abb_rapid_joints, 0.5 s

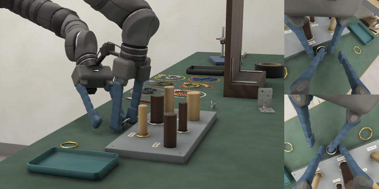R joints -66 136 31 82 147 -71 -112, 536 -396 22, -14 10 -98, 57 82 0, 51. L joints 66 -19 -91 61 60 -44 45, 499 -405 27, 30 -70 -65, -87 -48 12, 50. Camera 533 -1522 332, 4 98 -21, 100 -4 0
T_ROB_R: MoveAbsJ [-66.2,135.7,30.9,81.6,147.0,-70.5,-111.7], vmax, fine, tool0;
T_ROB_R: g_MoveTo 50.6;
T_ROB_L: MoveAbsJ [66.3,-19.2,-91.4,61.1,60.0,-44.1,45.0], vmax, fine, tool0;
T_ROB_L: g_MoveTo 50.2;

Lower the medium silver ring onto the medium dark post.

T_ROB_R: MoveAbsJ [-66.1,135.7,30.9,81.7,147.0,-70.5,-111.7], vmax, fine, tool0;
T_ROB_R: g_MoveTo 29.6;
T_ROB_L: MoveAbsJ [66.1,-19.3,-91.5,60.6,60.6,-43.7,44.5], vmax, fine, tool0;
